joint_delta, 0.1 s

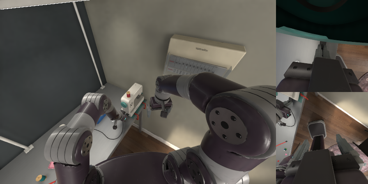R joints -7 -8 10 125 0 53 7, 309 -157 330, 0 0 -100, 0 -100 0, 94. L joints -14 32 54 79 -48 -15 25, 482 43 36, 37 -29 -88, -62 -79 0, 7. Torso joints 749. Base. Camera 16 -6 826, 69 -9 -72, -13 -99 0

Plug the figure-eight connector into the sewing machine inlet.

R504502500498501499495500 L496502503485509491494493 B500500500
